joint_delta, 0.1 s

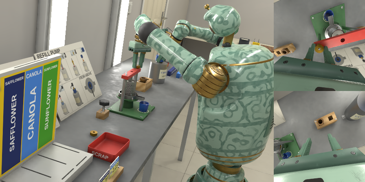R joints 124 65 -93 124 -130 103 29, 515 -288 213, 42 -2 -91, -5 -100 0, 56. L joints 127 -4 -105 64 -95 105 -171, 544 -55 207, -1 0 -100, 38 93 0, 29. Torso joints 210. Base. Camera -173 1468 639, 40 -86 -32, -88 -46 15

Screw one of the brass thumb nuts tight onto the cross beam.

L502500501505497498525510 B500500500
